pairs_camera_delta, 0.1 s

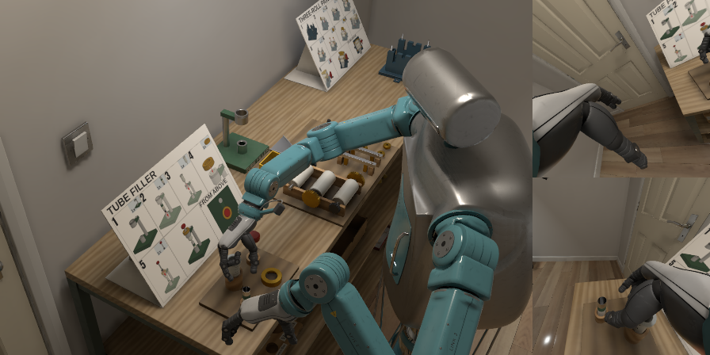R -61 233 1496, 20 96 19, -91 26 -33, 29, tips 15 17 125, 15 77 125, 6 44 74. L -9 299 1149, -1 77 64, 100 6 -5, 96, tips 15 12 123, 21 -106 124, 4 -106 125. Base. Camera 1248, 1 -77 -64

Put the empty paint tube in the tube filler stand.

R: position x=+3 y=+9 z=+2 grip=-4 thumb thumb_x=+0 thumb_y=+4 thumb_z=+0 index index_x=+0 index_y=-4 index_z=+0 middle middle_x=+0 middle_y=+0 middle_z=+0 | base forward=+0 left=+0 turn_left=+0.0
